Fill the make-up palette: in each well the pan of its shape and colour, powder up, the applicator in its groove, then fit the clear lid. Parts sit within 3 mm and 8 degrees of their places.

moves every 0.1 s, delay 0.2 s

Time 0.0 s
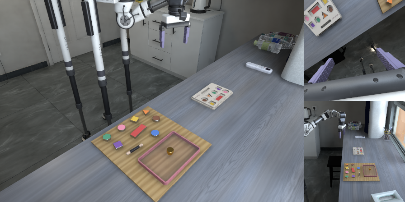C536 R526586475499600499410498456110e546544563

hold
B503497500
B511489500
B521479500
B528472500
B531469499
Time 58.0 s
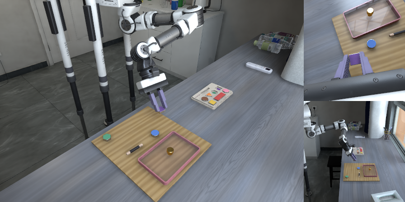C536 R512626409534581453419500442027e551562505

R542499535500497500500
R542500535501497500500
R542501535501497500500
R542502535500497500500
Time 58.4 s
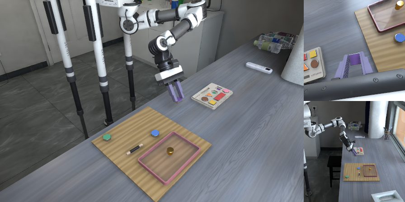C536 R530625425536581454421499438027e558560527

R542502535500497500500
R542503535501497500500e497497546
R542504535501497500500
R542505534500497500500
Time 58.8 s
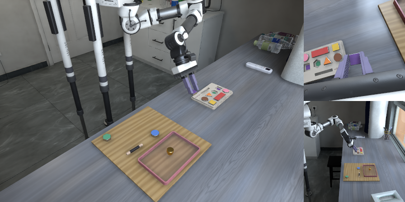C536 R551626442538582456425499434027e560560554

R542506534500497500500
R541508534500497500500
R539510533500497500500e491505534
R534512529500497500500e492505527
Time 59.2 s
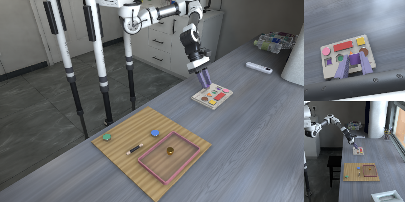C536 R570628457540582458428500431027e556562572

R528513523e493505521
R519514516500499499500
R510512509
R504507504500499500500
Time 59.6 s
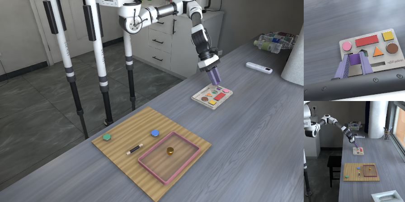C536 R583634468541582459430500429027e553565581

hold
hold
R500500499
hold
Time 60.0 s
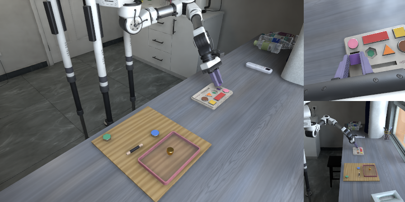C536 R585636470541582459430500428027e553566582

R502502498
R503503497500501500500
R503503497
R502502498
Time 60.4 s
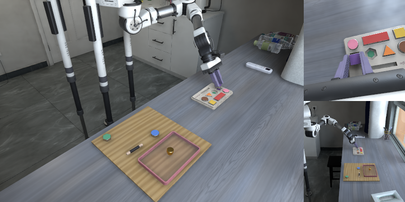C536 R586637469541582459430500428027e554566581

R501503499
R501503500
R500503500
R500503500
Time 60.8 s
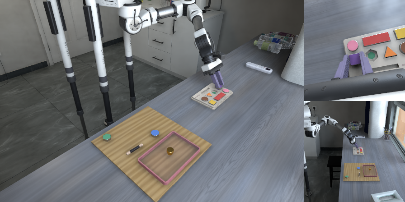C536 R586638468541582459430500429027e554568580

R500504500
hold
hold
R500500500500500500517
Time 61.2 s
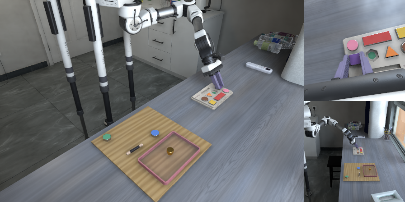C536 R586639468541582459430500429027e554568580

hold
hold
hold
hold
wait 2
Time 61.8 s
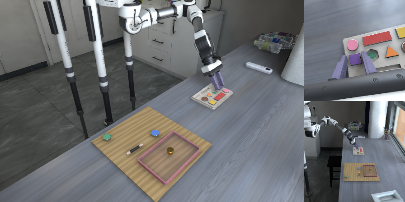C536 R586639468541582459430500429044e554569580

hold
R496494498
R491487494500501500500
R482483488500503500500
R473483482500504500500
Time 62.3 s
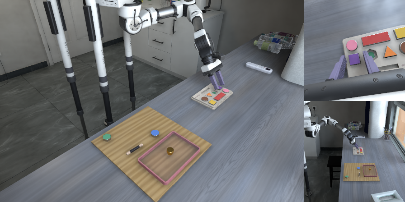C536 R585637467541582459429500429044e554567580

R464486476500505500500
R458488471500506500500e507490474
R455490470500506500500
R454491470500506500500
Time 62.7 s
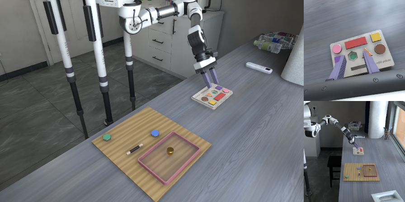C536 R570630457538582456424500435044e557563572

R454493469500506500500
R454494469500507500500
R454495469500507500500e503495457
R454496470500506500500
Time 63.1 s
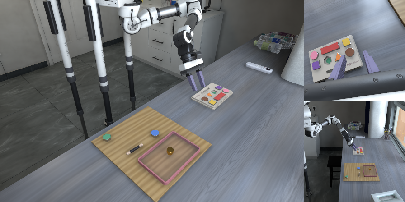C536 R550627444533581453418500442044e560562556

R454497470500506501500
R454497469500507501500
R454498469500507500500
R453498469500506500500
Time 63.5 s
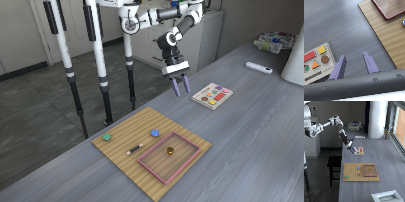C536 R529625431528582450413500450044e560561537

R453499469500506500500
R454499469500506500500e485499452
R454500470500507500500e483498455
R454500470500507500500
